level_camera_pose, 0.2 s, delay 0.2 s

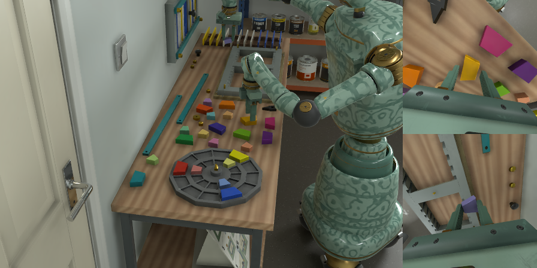R 121 821 2169, 0 100 2, -97 -1 22, 32. L 185 933 1645, 1 100 1, 20 1 -98, 49. Base. Camera 973, 0 53 85, 100 1 0
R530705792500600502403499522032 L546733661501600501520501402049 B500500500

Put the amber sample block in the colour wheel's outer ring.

R530705792500600502403499522019 L546738661500600500520500402049
